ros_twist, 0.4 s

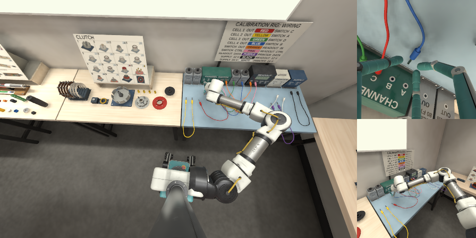R 754 -150 50, 52 7 -85, -13 99 0, 22, tips 0 -36 200, 7 4 199, -7 4 199. Base. Camera 112 0 924, 36 5 -93, 13 -99 0

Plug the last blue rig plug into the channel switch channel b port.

twist: {linear: {x: 0.000, y: 0.002, z: -0.071}, angular: {x: 0.00, y: 0.00, z: 0.00}}
gripper: {position: 0.022}
thumb: {thumb_x: 0.000, thumb_y: 0.000, thumb_z: 0.000}
index: {index_x: 0.000, index_y: 0.000, index_z: 0.000}
middle: {middle_x: 0.000, middle_y: 0.000, middle_z: 0.000}
cmd_vel: {linear: {x: 0.000, y: 0.000}, angular: {z: 0.000}}
